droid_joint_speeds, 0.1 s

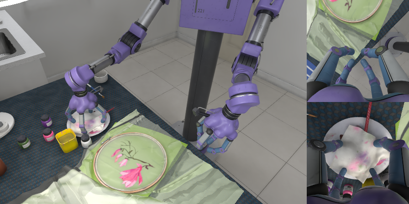R joints 31 23 61 57 -115 7, 637 -497 24, 0 -1 -100, 94 35 0, 128, tips 0 -73 179, 74 1 179, 0 75 179, -72 0 179. L joints 38 -9 72 59 -133 113, 690 100 145, 6 -29 -96, -56 -80 21, 35, tips 0 27 179, 27 0 179, 0 -27 179, -26 0 179. Camera 1280 70 844, -72 -23 -66, -32 95 1

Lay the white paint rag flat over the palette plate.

[-0.03, 0.02, 0.05, 0.05, -0.01, 0.02, 0.30, 0.000, -0.014, -0.003, 0.022, -0.005, -0.002, -0.001, 0.017, -0.001, -0.015, 0.000, -0.002, 0.00, 0.00, 0.00, 0.00, 0.00, 0.00, 0.82, 0.000, 0.000, 0.000, 0.000, 0.000, 0.000, 0.000, 0.000, 0.000, 0.000, 0.000, 0.000]
